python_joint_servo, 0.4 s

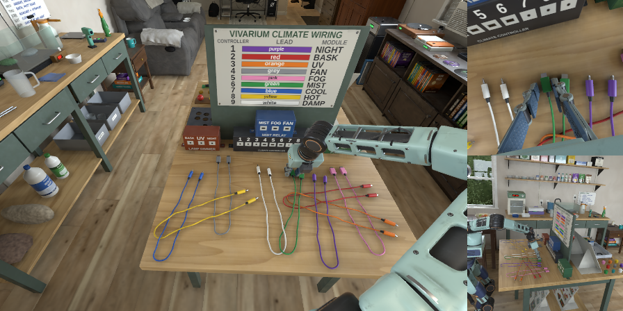R joints 60 68 70 112 -94 49 53, 581 -64 25, 37 3 -93, 6 -100 -1, 28. Torso joints 379. Base. Camera 2 138 669, 72 3 -70, 4 -100 0
arm.servo_j([1.039, 1.179, 1.218, 1.959, -1.643, 0.848, 0.923])
arm.gripper.move(0.028)
torso.move(0.379)
base.move(0.000, 0.000, 0.000)

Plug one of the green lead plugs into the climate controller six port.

arm.servo_j([1.035, 1.180, 1.213, 1.959, -1.652, 0.847, 0.939])
arm.gripper.move(0.000)
